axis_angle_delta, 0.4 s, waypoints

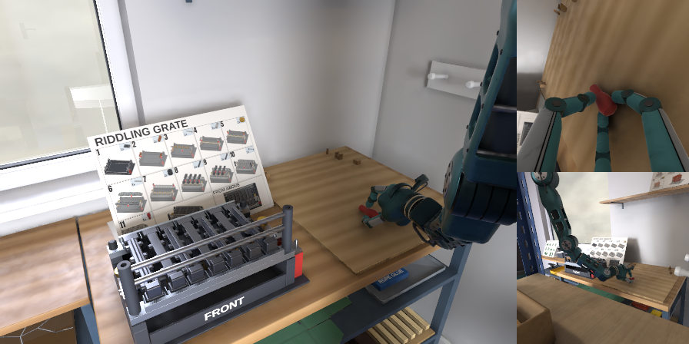R 499 -107 34, 74 11 -66, -66 -10 -75, 30, tips 0 -21 153, 21 12 153, -20 12 154. Base. Camera -205 324 562, 87 -15 -46, -18 -98 -1

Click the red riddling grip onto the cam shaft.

position: 0.0 0.0 0.0; gripper: 1.0; thumb: 0.0 1.3 -0.6; index: -1.9 -1.1 -1.0; middle: 2.0 -1.1 -1.1
base: 0.0 0.0 0.0
